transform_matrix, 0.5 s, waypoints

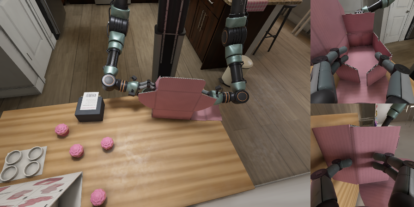R 401 -105 888, 3 97 -26, 1 25 97, 44, tips 0 -31 130, 12 30 131, -12 30 131. L 412 104 875, -7 -98 -17, -99 9 -11, 65, tips 0 39 146, 12 -43 147, -12 -42 147. Base. Camera 913 -143 1506, -59 6 -81, 1 100 6
right matrix: -0.999 0.012 0.034 0.401 0.036 0.255 0.966 -0.105 0.003 0.967 -0.255 0.888; gripper: 0.044; thumb: 0.000 -0.031 0.130; index: 0.012 0.030 0.131; middle: -0.012 0.030 0.131
left matrix: -0.127 -0.989 -0.071 0.412 -0.161 0.091 -0.983 0.104 0.979 -0.113 -0.171 0.875; gripper: 0.065; thumb: 0.000 0.039 0.146; index: 0.012 -0.043 0.147; middle: -0.012 -0.042 0.147
base: 0.000 0.000 0.000

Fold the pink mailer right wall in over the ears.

right matrix: -0.999 0.023 0.027 0.402 0.035 0.560 0.828 -0.097 0.004 0.828 -0.560 0.874; gripper: 0.045; thumb: 0.000 -0.033 0.130; middle: -0.012 0.029 0.130
left matrix: -0.110 -0.991 -0.071 0.408 -0.164 0.089 -0.982 0.105 0.980 -0.096 -0.172 0.866; gripper: 0.070; thumb: 0.000 0.044 0.146; index: 0.012 -0.044 0.147; middle: -0.012 -0.044 0.147
